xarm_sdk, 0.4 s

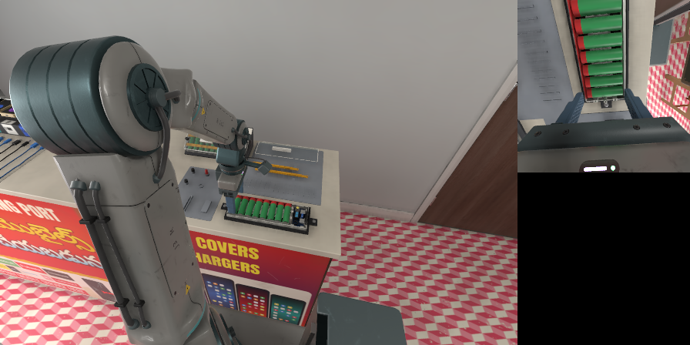R 111 -385 41, 0 0 -100, 0 100 0, 69. Base. Head -77 42. Camera -58 68 584, 16 -72 -68, -98 -22 0
arm.set_servo_cartesian([110.8, -385.5, 41.2, -179.8, 0.0, -179.9])
arm.set_gripper_position(532)
base.move(0.0, 0.0, 0.0)
head.move(-77.4, 42.5)

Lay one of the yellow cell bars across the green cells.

arm.set_servo_cartesian([71.2, -450.7, 59.8, -180.2, 0.4, -179.9])
arm.set_gripper_position(266)
